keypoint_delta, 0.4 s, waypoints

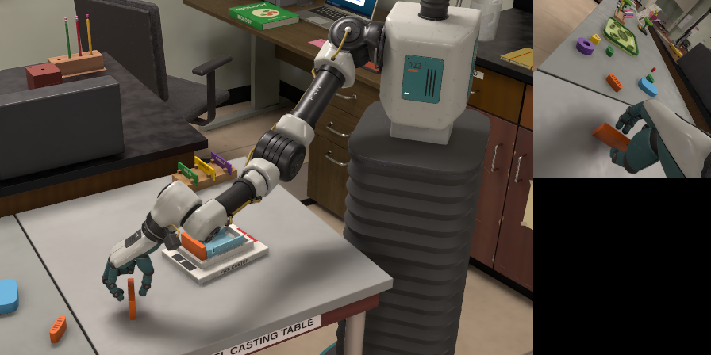R -266 1015 1359, 0 100 0, -98 0 -17, 30, tips 15 25 124, 24 69 125, 7 69 125, -10 40 66, -21 39 60. Base. Camera 1058, 1 48 88, 100 -1 0

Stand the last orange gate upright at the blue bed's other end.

R500500500479500496521500503t500511500i500489500m500489500r500500500l500500500 B500500500
